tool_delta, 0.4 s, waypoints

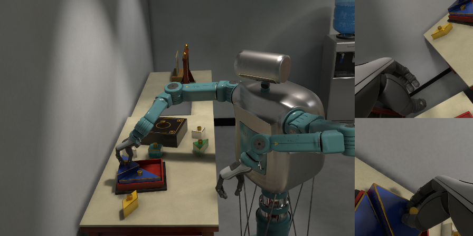R -306 927 1577, -3 100 1, -95 -3 30, 14, tips 17 30 124, 21 57 125, 4 61 125. L 141 806 1119, 0 100 0, 100 0 8, 28, tips 15 -25 124, 21 -68 125, 4 -68 125. Base. Camera 1032, -2 41 91, 100 6 0

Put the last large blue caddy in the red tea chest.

R499499519500500500486t500519494i499491497m501493498 L500500500t500501500i500500500m500500500
